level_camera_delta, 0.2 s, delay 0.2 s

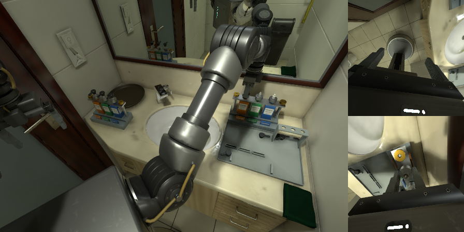R 312 522 650, -1 100 0, 49 0 87, 33. L -425 347 305, 0 100 0, 84 0 55, 110. Base. Camera 690, -6 71 70, 100 9 0

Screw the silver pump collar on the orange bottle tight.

R501500501500612500492 L500500500 B500500500
